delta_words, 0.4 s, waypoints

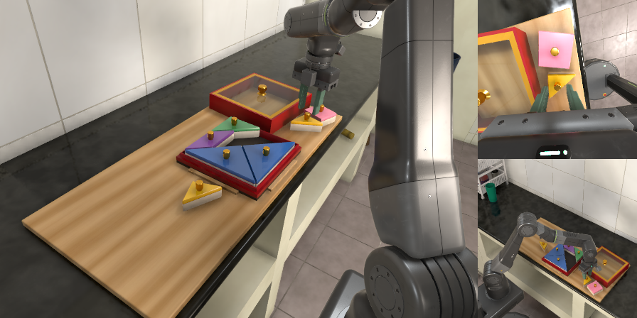R 219 435 838, 0 100 -1, 74 0 -68, 36. Base. Camera 521, 4 60 80, 100 -6 0

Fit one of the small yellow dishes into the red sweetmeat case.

R right 1 down 24 near 1 tipaway 0 B500500500
